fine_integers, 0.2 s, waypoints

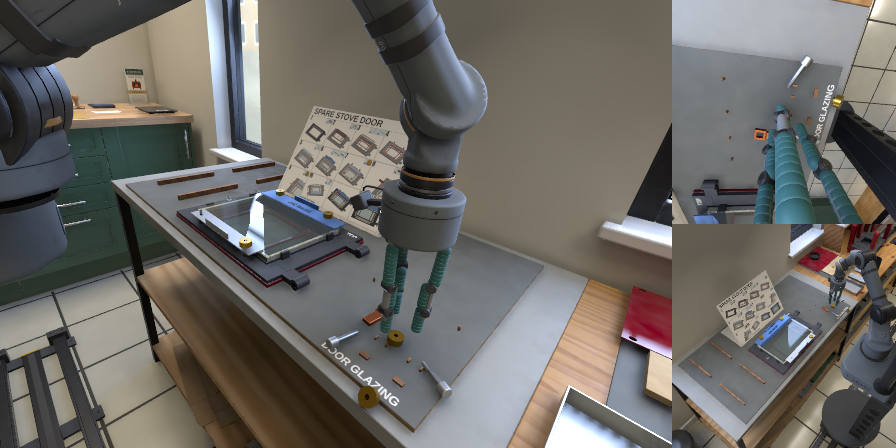R 478 -346 62, 0 0 -100, -66 -75 0, 37. Base. Camera 123 -526 385, 67 61 -43, 69 -72 7
47757,-34569,6158,-29376,11136,-49,3749,0,0,0

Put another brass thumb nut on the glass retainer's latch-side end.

47757,-34569,2958,-29376,11137,-48,3747,-4,-73,-2
